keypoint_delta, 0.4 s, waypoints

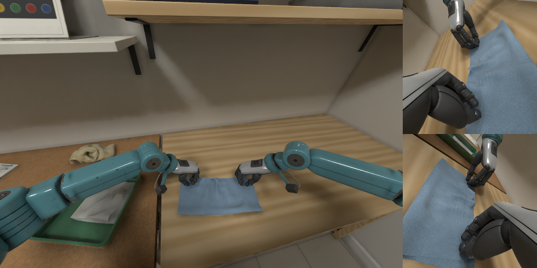R 174 486 303, -2 100 1, -92 -3 38, 3, tips 15 39 124, 21 57 125, 4 57 125. L -45 486 306, 2 100 1, -88 3 -47, 5, tips 15 -37 124, 21 -57 125, 4 -57 125. Base. Head -12 38. Camera 501, 0 62 79, 100 0 0

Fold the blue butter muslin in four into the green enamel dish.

R510502500505500498495500502t499495501i500500500m500500500 L486500500496500498504500502t499502501i500500500 B500500500 E499500
